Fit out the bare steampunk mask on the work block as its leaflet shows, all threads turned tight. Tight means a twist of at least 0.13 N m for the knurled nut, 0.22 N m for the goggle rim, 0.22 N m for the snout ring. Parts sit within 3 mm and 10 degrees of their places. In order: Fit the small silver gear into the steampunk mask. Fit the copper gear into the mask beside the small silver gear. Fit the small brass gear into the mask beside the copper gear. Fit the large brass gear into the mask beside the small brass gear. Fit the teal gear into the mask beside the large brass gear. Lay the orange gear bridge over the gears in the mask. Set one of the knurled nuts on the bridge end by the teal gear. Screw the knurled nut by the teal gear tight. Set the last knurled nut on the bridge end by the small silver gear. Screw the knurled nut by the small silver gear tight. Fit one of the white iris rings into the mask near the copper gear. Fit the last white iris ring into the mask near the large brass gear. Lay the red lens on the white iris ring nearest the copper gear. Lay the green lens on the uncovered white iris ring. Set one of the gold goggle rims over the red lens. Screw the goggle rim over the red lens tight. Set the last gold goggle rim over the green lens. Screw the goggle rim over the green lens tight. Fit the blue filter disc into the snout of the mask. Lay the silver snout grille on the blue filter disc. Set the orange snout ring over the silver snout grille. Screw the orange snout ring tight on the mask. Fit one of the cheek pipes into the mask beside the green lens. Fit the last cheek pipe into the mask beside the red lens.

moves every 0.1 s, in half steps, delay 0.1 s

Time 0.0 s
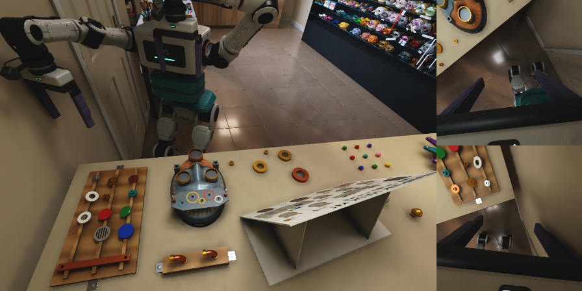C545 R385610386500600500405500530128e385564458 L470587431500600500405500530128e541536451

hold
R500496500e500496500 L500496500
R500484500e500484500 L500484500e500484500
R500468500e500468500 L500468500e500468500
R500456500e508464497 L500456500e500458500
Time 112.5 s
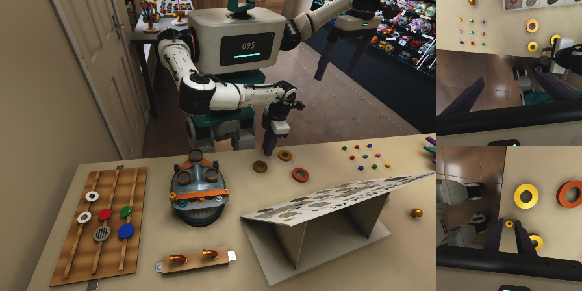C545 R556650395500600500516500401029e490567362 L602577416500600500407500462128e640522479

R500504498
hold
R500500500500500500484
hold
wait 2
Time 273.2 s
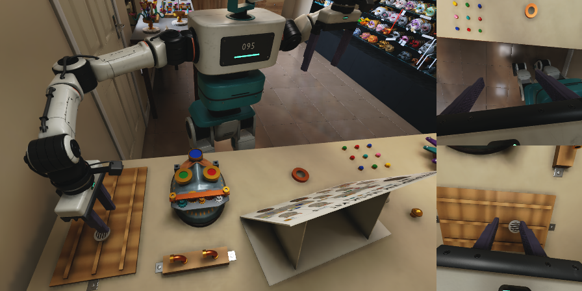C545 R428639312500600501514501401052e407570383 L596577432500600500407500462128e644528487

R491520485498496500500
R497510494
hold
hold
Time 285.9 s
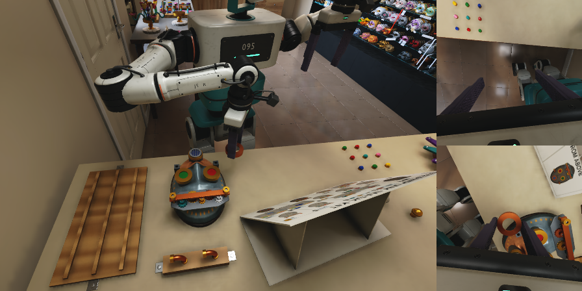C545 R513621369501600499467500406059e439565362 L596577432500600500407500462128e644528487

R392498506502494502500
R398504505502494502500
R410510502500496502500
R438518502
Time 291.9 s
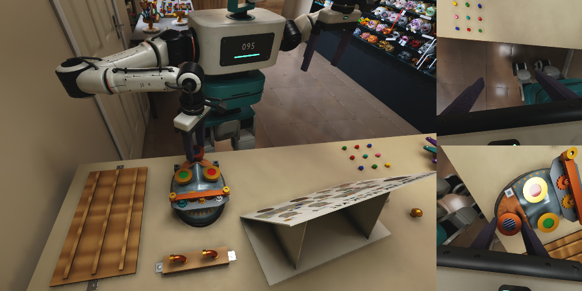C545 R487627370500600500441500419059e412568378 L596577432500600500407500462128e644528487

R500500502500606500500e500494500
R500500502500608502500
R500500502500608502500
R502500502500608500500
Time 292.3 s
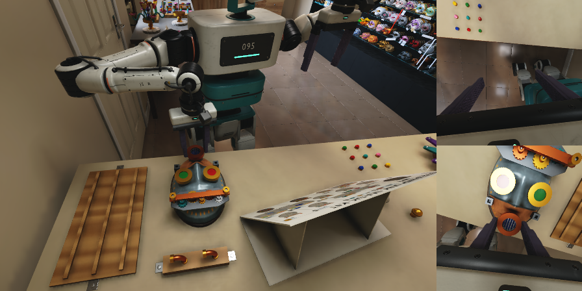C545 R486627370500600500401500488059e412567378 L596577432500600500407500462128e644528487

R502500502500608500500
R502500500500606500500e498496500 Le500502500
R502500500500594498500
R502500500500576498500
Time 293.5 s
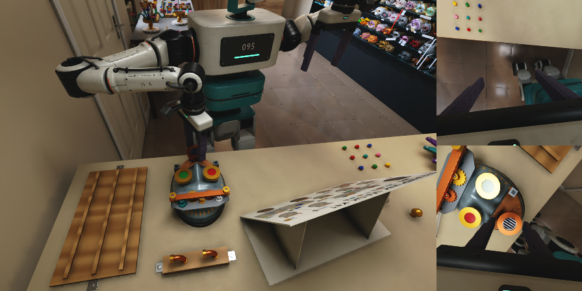C545 R487627370500600500443500582069e413567378 L596577432500600500407500462128e644528487

R498500500500468500500
R500500500500438500500
R500500500500414500500
R500500500500400500500e498496500
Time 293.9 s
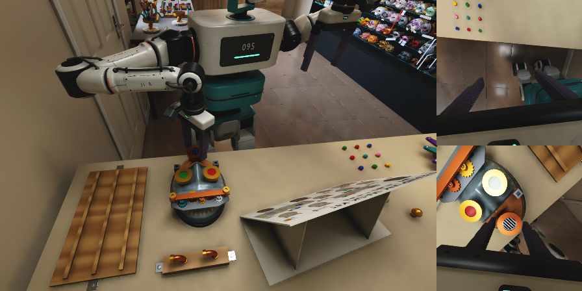C545 R487627370500600500419500559067e412567378 L596577432500600500407500462128e644528487

R500500500500394500500
R500500500500392500500
R500500500500390500500
R500500500500390500500
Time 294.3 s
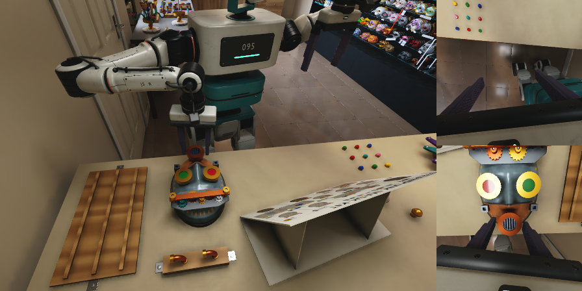C545 R487627370500600500402500481067e412567378 L596577432500600500407500462128e644528487

R500500500500392500500e498496500
R500500500500394500500
R500500500500406500500
R500500500500426500500
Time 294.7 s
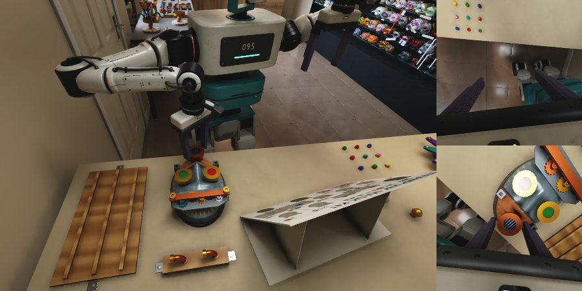C545 R487627370500600500447500415067e412567378 L596577432500600500407500462128e644528487

R500500500500458500500
hold
hold
R500500500500500500488
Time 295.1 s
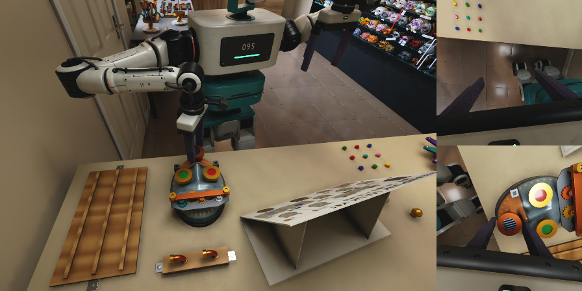C545 R487627371500600500471500404067e412567378 L596577432500600500407500462128e644528487

hold
hold
hold
hold
hold
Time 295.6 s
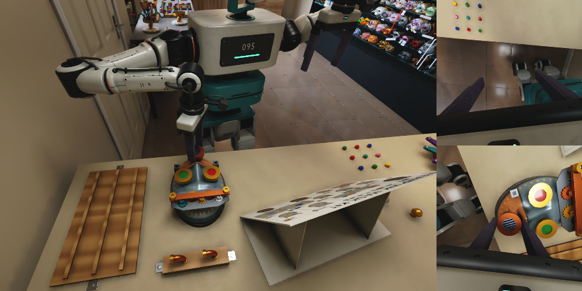C545 R487627370500600500471500404060e412567378 L596577432500600500407500462128e644528487

R500500500500506500493
R500500500500532500500
R500500500500562500500
R500500500500586500504
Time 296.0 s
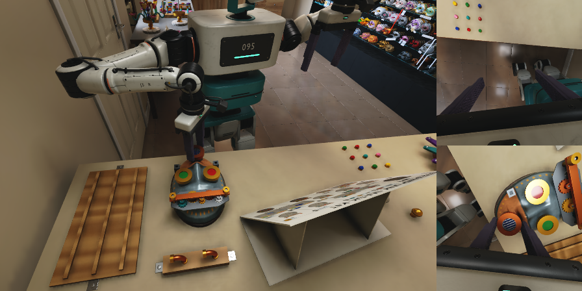C545 R487627370500600500448500414059e412568378 L596577432500600500407500462128e644528487

R500500502500600500500e498494500
R500500502500606500500
R500500502500608500500
R500500502502608500500
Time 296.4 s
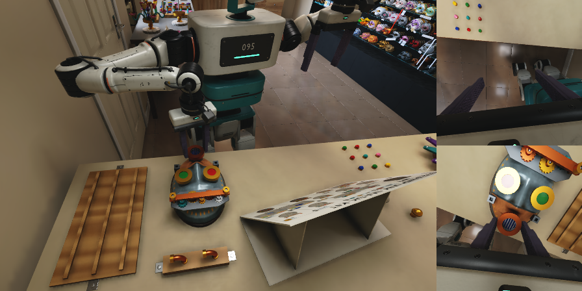C545 R487627370500600499403500477059e412567378 L596577432500600500407500462128e644528487

R500500502502608500500
R502500502502610500500e502494498
R502500502500606500500
R502500502500592500500
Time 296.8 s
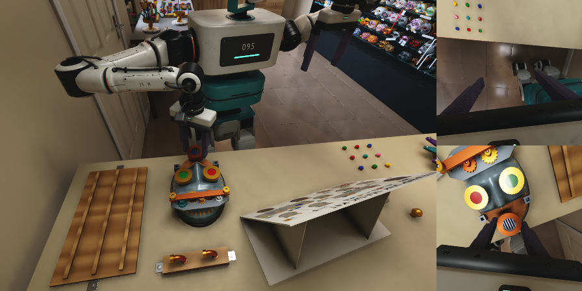C545 R486628370500600499418500557059e412566378 L595577432500600500407500462128e644528486

R502500502502574500510
R502500502502544500507
hold
hold
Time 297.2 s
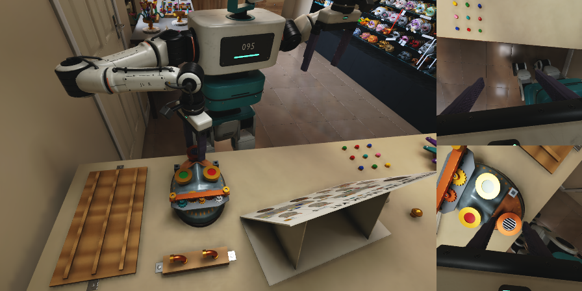C545 R487628371500600500443500582069e412567378 L596577432500600500407500462128e644528487

R500500500500494500500
R500500500500468500500
R500500500500438500500
R500500500500414500500
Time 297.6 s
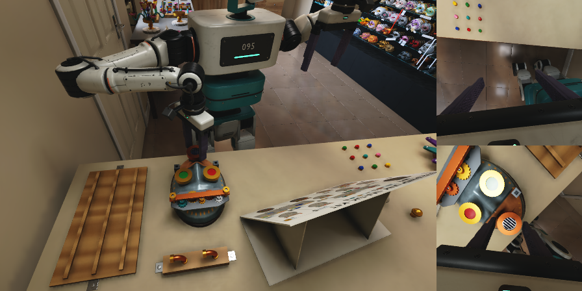C545 R487628371500600500424500565066e412567378 L596577432500600500407500462128e644528487

R500500500500400500500
R500500500500394500500e496496500
R500500498500392500500
R500500500500390500500
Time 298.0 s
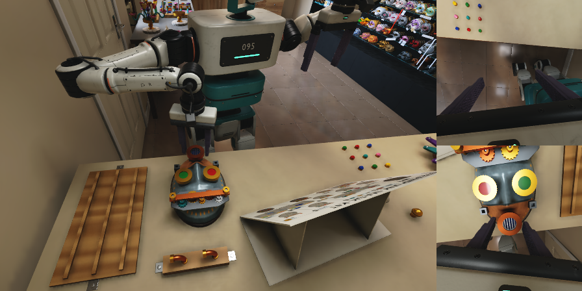C545 R487628370500600500400500491066e412567378 L596577432500600500407500462128e644528487

R500500500500390500500
R500500500500392500500
R500498500500396500500e498498500
R500500500500408500500
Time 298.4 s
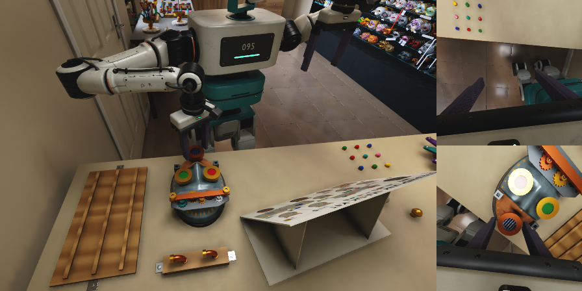C545 R487627371500600500439500421066e412567378 L596577432500600500407500462128e644528487

R500500500500424500500
R500500500500456500500
hold
hold
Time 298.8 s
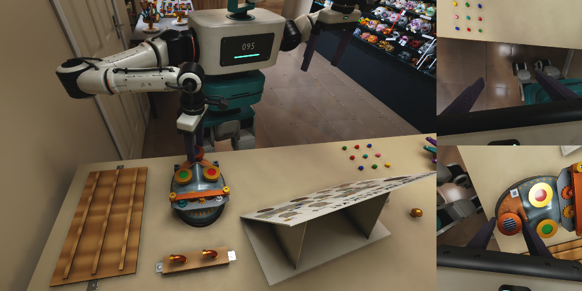C545 R487627371500600500471500404066e412568378 L596577432500600500407500462128e644528487

R500500500500500500488
hold
hold
hold
hold
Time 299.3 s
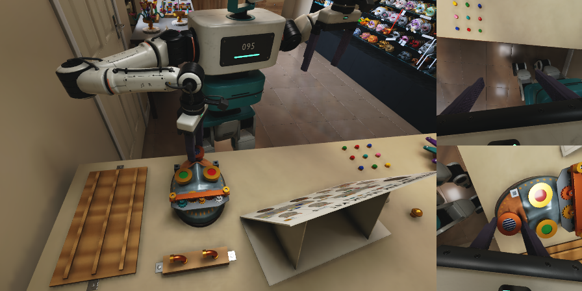C545 R487627370500600500471500404059e412568378 L596577432500600500407500462128e644528487

hold
R500500500500500500493
hold
R500500500500500500504
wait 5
R500500500500532500500
R500500500500566500500
R500500500500588500500e498494500
R500500502500600500500
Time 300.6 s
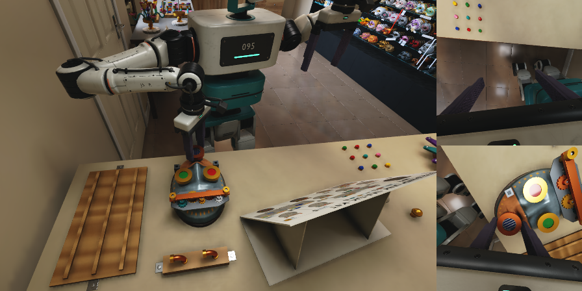C545 R487627370500600500441500419059e412567378 L596577432500600500407500462128e644528487

R500500502500606500500
R500500502500608500500
R500500502500608500500
R500500502500608500500e498496500
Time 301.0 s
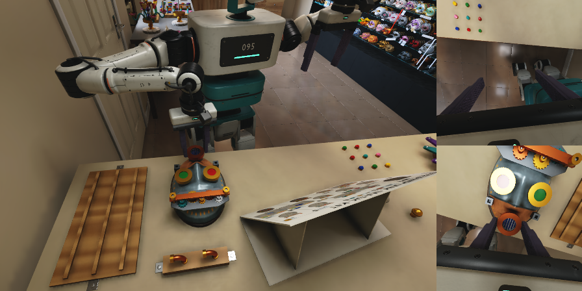C545 R487627370500600500401500488059e412567378 L596577432500600500407500462128e644528487

R502500502502610500500
R502500502502606500500
R502500502500592500500
R502500502500574500510
